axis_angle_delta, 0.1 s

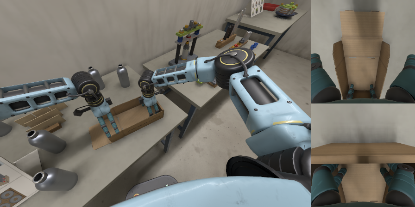R 505 -98 21, 0 0 -100, -98 -22 0, 84, tips 18 -51 131, 19 49 131, -19 50 131, -19 -50 131. L 459 116 93, 0 0 -100, 97 23 0, 112, tips 19 94 113, 19 -94 113, -19 -95 113, -19 94 113. Base. Camera 128 -22 572, 59 -17 -79, -28 -96 0

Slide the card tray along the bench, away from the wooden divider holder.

right position: -0.5 0.8 -0.9; rotation: 0.05 0.27 -0.96 0.4; gripper: 8.7; thumb: 0.0 0.0 0.0; index: 0.0 0.2 0.0; middle: 0.0 0.2 0.0; ring: 0.0 -0.2 0.0
left position: -0.1 0.1 0.0; rotation: -0.59 -0.79 -0.18 0.1; thumb: 0.0 0.1 -0.1; index: 0.0 -0.1 -0.1; middle: 0.0 0.0 0.0; ring: 0.0 0.2 -0.2
base: 0.0 0.0 0.0
